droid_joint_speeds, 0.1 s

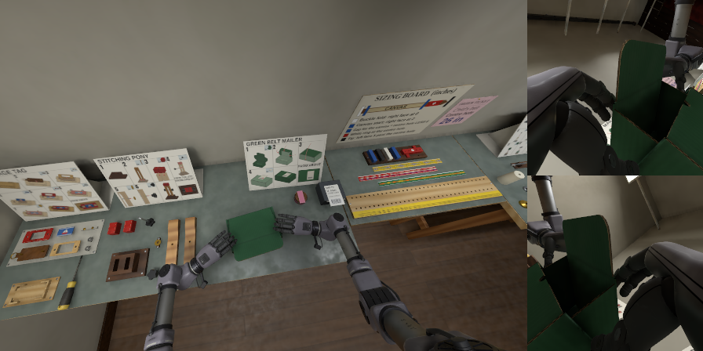R joints -2 15 69 117 -81 -130, 375 -124 982, 43 76 -49, -5 56 83, 60, tips 15 10 125, 24 85 126, 5 84 125, -14 85 122, -36 85 109. L joints -11 14 78 120 -71 -133, 356 111 982, 54 -69 -49, -3 56 -82, 60, tips 15 -9 124, 24 -84 125, 5 -84 125, -14 -84 122, -36 -84 109. Torso joints 707. Base. Head -12 62. Camera 223 -14 1802, 46 -10 -88, -21 -98 0

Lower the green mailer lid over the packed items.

[0.04, -0.01, -0.01, -0.15, -0.07, -0.16, 0.37, 0.000, 0.000, 0.000, 0.000, 0.000, 0.000, 0.000, 0.000, 0.000, 0.000, 0.000, 0.000, 0.000, 0.000, 0.000, -0.01, 0.00, 0.07, -0.16, 0.01, -0.13, 0.39, 0.000, 0.000, 0.000, 0.000, 0.000, 0.000, 0.000, 0.000, 0.000, 0.000, 0.000, 0.000, 0.000, 0.000, 0.000, 0.000, 0.000, 0.000, 0.00, 0.00, 0.00]
